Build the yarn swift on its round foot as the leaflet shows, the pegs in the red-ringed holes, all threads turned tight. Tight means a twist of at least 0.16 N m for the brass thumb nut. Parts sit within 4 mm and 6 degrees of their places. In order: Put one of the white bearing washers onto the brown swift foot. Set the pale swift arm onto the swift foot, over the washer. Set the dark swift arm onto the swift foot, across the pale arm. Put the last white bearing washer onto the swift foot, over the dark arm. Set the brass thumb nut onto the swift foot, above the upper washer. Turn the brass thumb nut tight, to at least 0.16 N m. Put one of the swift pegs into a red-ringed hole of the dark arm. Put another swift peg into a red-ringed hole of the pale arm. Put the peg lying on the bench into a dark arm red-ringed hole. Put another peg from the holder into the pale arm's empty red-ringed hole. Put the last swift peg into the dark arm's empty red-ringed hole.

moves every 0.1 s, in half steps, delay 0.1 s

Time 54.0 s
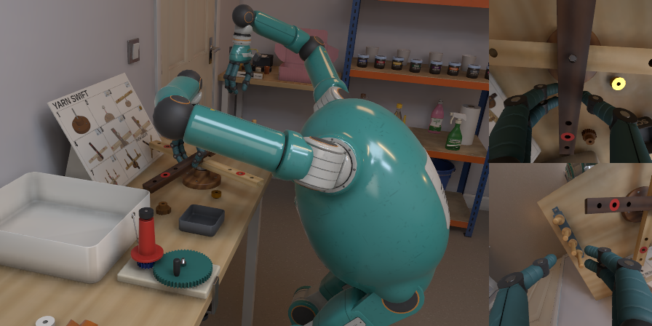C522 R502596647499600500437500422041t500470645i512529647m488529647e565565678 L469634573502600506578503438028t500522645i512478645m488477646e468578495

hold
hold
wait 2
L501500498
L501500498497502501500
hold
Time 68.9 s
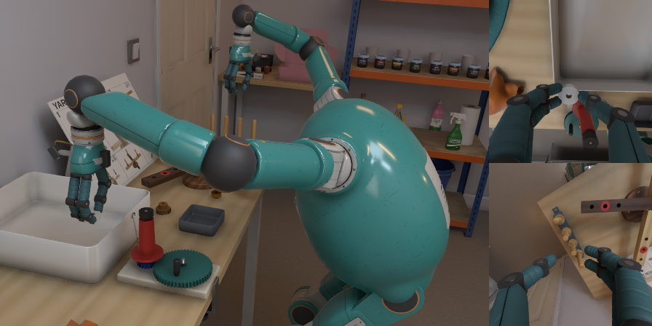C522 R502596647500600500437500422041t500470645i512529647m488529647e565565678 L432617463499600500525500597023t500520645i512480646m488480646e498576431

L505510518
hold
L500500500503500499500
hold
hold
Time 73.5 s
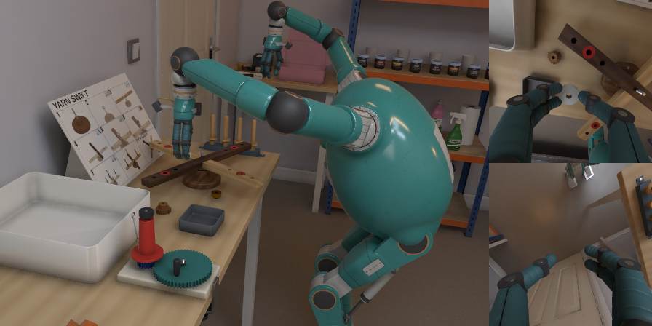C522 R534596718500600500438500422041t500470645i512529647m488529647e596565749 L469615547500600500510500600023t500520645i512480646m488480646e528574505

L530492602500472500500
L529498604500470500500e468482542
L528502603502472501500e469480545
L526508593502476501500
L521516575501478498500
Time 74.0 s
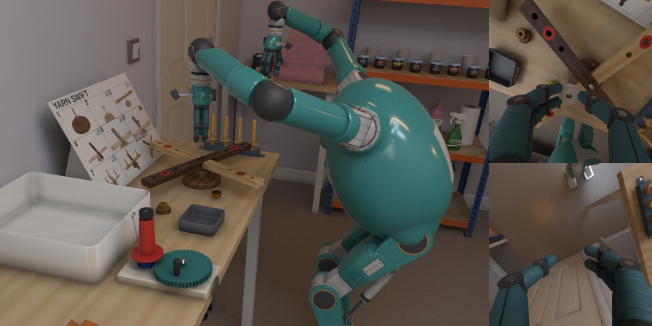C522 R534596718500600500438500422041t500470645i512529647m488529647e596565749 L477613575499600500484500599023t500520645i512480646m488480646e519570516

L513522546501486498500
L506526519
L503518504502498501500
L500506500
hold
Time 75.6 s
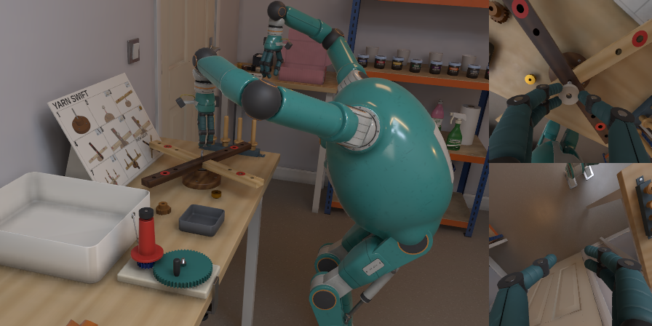C522 R534596718499600500438500422041t500470645i512529647m488529647e596565749 L478622585500600500474500596023t500520645i512480646m488480646e515572521

L496510500t500488496i500508497m500513495
L498512499
L498512499
L500510500
L500510500
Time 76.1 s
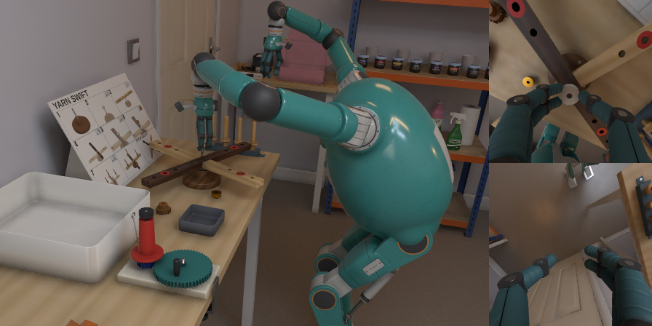C522 R534596718499600500438500422041t500470645i512529647m488529647e596565749 L477624585500600500473500596023t500520646i512481646m488480646e514573521

L500510500
L500510500
L500512500
L500512500
L500510500
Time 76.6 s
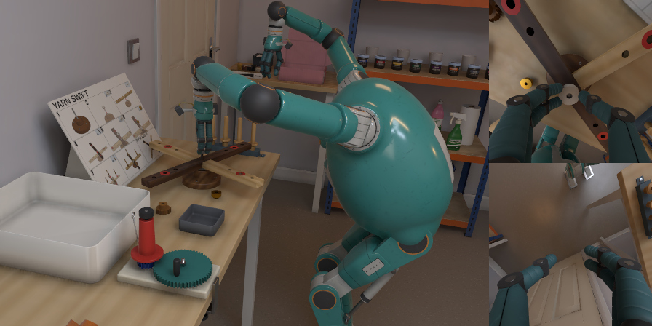C522 R534596718499600500438500422041t500470645i512529647m488529647e596565749 L477627585500600500473500596023t500520646i512481646m488480646e514574520

L500510500
L500512500
L500512500
L500510500
L500510500
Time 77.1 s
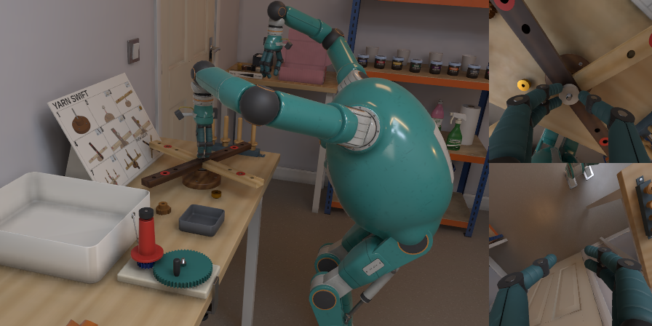C522 R534596718499600500438500422041t500470645i512529647m488529647e596565749 L477631585500600500473500596023t500520646i512481646m488480646e514575520

L500512500
L500510500
hold
L500500500
hold
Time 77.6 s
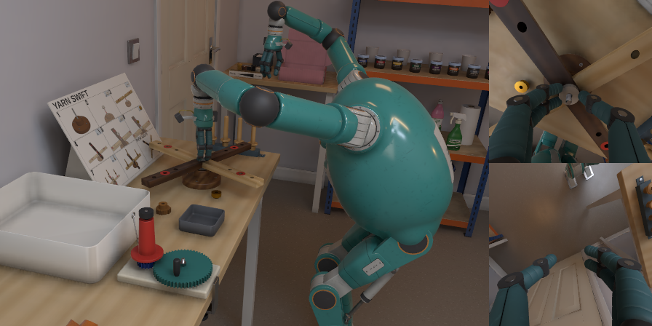C522 R534596718499600500438500422041t500470645i512529647m488529647e596565749 L477633585500600501473499596023t500520646i512481646m488480646e514576520

hold
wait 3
Lt500492497i500505499m500508498
Lt500498500i500501500m500502500
Lt500501500i500499500m500499500
Lt500502500i500498500m500498500
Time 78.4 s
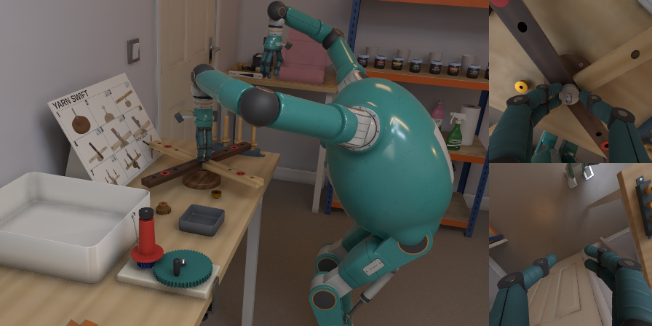C522 R534596718499600500438500422041t500470645i512529647m488529647e596565749 L477632585500600500473500596024t500521646i512480646m488479646e514576520

Lt500504500i500497500m500497500
Lt500506500i500496500m500496500
Lt500506500i500495500m500495500
Lt500505499i500497500m500498500
hold
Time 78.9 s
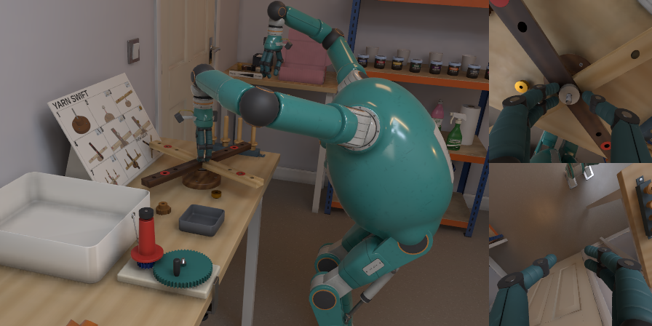C522 R534596718499600500438500422041t500470645i512529647m488529647e596565749 L477633585500600500473500596036t500527646i512475646m488474646e514576520

Lt500501500
Lt500499500
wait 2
L500476500t500501500i500498500m500498500
L502452496498498499500
L509440482500490500500
L518444462500480500500
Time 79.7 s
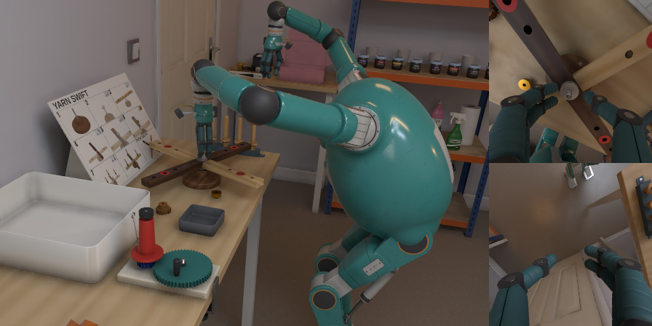C522 R534596718500600500438500422041t500470645i512529647m488529647e596565749 L477628585500600500473500596039t500529645i512473646m488473646e514575520

L530466439500468500500
L536496422499458502500
L539528417500454500500
L536550422500458500500
L531566437498466499500
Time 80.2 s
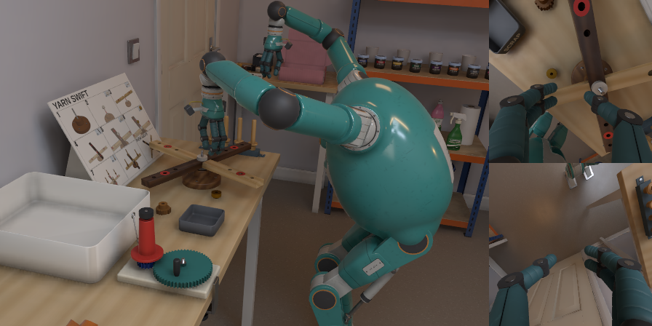C522 R534596718499600500438500422041t500470645i512529647m488529647e596565749 L485622568499600500445500583040t500529645i512472646m488472646e526574507

L522574455498476499500
L512564475500486500500
L503546488500494500500
L502524496500498500500
hold
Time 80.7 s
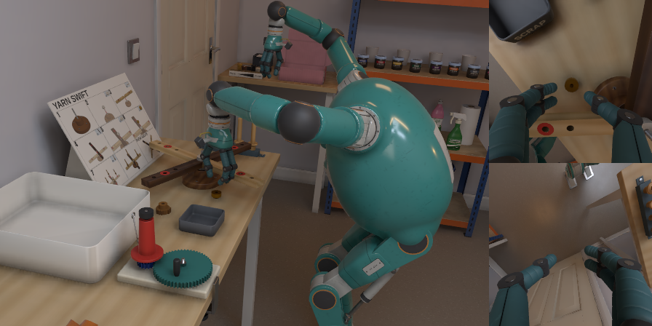C522 R534596718499600500438500422041t500470645i512529647m488529647e596565749 L490638558500600500429500571040t500529645i512472646m488472646e535578498

L500500500
hold
L500502500
L498516504
L498530508
L499536506
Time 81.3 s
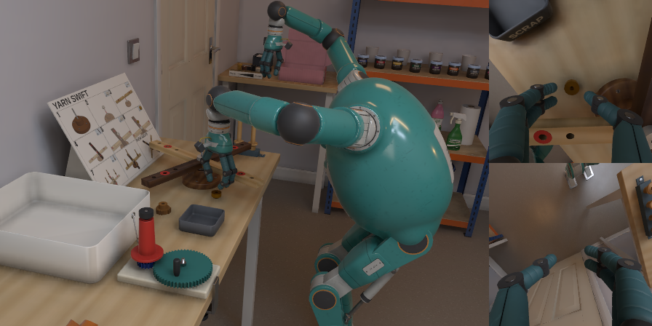C522 R534596718499600500438500422041t500470645i512529647m488529647e596565749 L490642558500600500429500571040t500529645i512472646m488472646e535578498

L500532504
L501528503
L500522500
L500514500
hold
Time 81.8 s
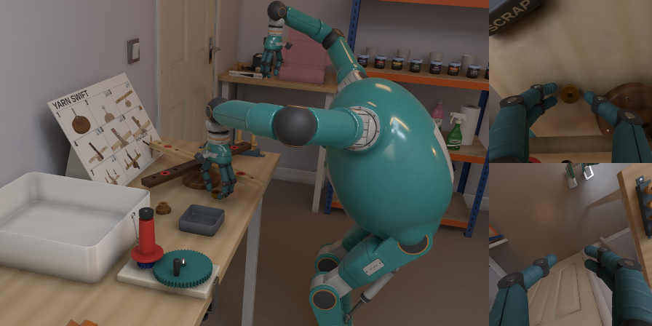C522 R534596718499600500438500422041t500470645i512529647m488529647e596565749 L490650559500600500429500570040t500529645i512472646m488472646e533580499

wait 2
Lt500496500i500505500m500504500
hold
Lt500496500m500504500
Lt500496500i500504500m500504500
Lt500496500i500504500m500504500
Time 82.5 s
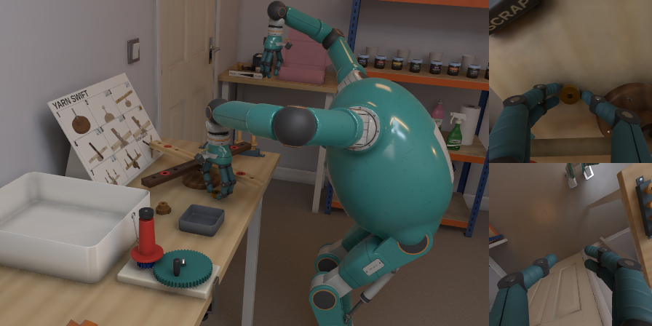C522 R534596718500600500438500422041t500470645i512529647m488529647e596565749 L490650559500600500429500570032t500526645i512476646m488476646e533580499

Lt500496500i500504500m500504500
Lt500496500i500504500m500504500
Lt500501500i500504500m500504500
Lt500501500i500499500m500504500
Lt500497499i500502499m500501499
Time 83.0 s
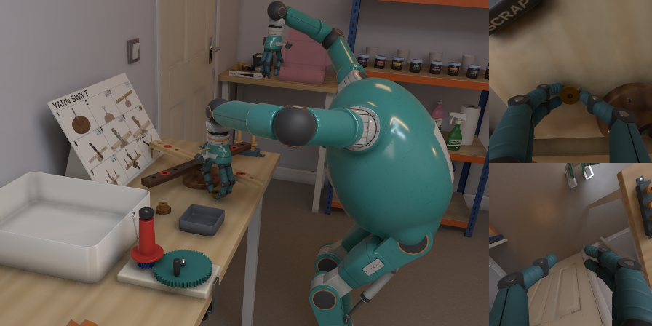C522 R534596718499600500438500422041t500470645i512529647m488529647e596565749 L490650559500600500429500570024t500522645i512481647m488481646e533580499

Lt500490497i500505498m500503498
Lt500487496i500508498m500506498
Lt500491497i500507498m500505498
Lm500506499
hold
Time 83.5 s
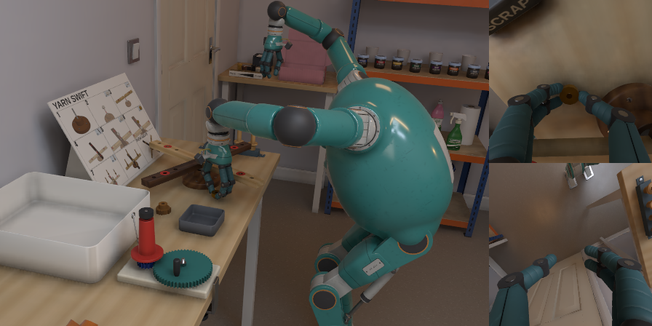C522 R534596718499600500438500422041t500470645i512529647m488529647e596565749 L490650559500600500429500570021t500520645i512481646m488481646e533580499

Lm500507498
Li500508498
L500486500t500491497
L500460500i500508497
L498432504500494500500e505480503
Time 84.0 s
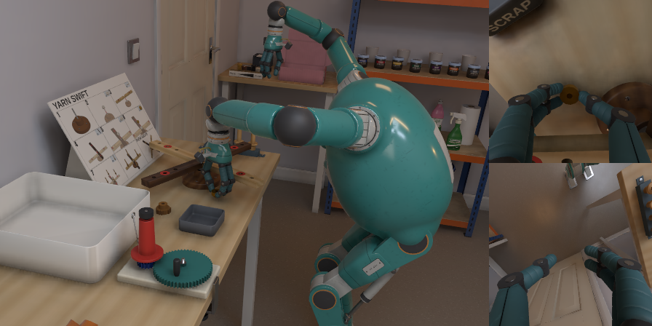C522 R534596718500600500438500422041t500470645i512529647m488529647e596565749 L490648559500600500429500570021t500520645i512481646m488481646e533580499

L496408507500486500500t500490497m500507498
L490396515500472500500t500489496i500509497m500508497
L486398524500456500500
L483412530500442500500
L481432533500434500500
